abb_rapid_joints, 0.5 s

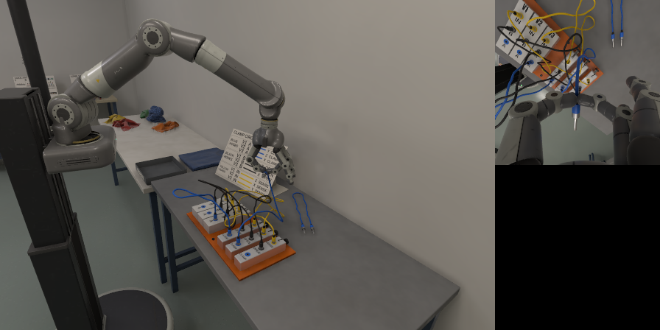R joints 22 48 -2 73 -18 70 -6, 677 -264 1171, 0 -1 -100, 80 -60 0, 0, tips 0 -13 158, 30 95 176, 0 9 160, -30 95 176. Torso joints 998. Base. Camera 255 -1104 1619, 35 84 -41, 93 -37 3
MoveAbsJ [21.6,47.6,-2.4,73.2,-17.5,69.6,-6.0], vmax, fine, tool0;
g_MoveTo 0.0;
Set_thumb [0.0,-13.0,157.8];
Set_index [30.3,94.8,176.1];
Set_middle [0.0,9.1,160.3];
Set_ring [-30.3,95.0,176.4];
Set_torso [997.5];
Set_base [0.0,0.0,0.0];

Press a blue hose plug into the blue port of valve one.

MoveAbsJ [21.6,47.8,-2.4,72.9,-17.5,69.7,-6.1], vmax, fine, tool0;
Set_thumb [0.0,1.7,148.0];
Set_index [30.3,94.4,176.2];
Set_middle [0.0,-15.4,142.8];
Set_ring [-30.3,94.7,176.5];
Set_base [-121.8,-12.5,12.2];
